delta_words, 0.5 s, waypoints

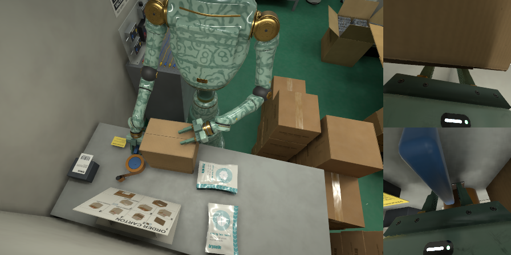R -362 1130 454, -13 82 -55, 98 1 -22, 44. L -63 856 421, -93 32 -18, 19 0 -98, 49. Base. Camera 1148, -2 87 49, 100 2 0

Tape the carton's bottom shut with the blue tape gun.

R down 2 tipaway 1 tipright 1 close 40 L right 1 down 6 tipright 1 B500500499
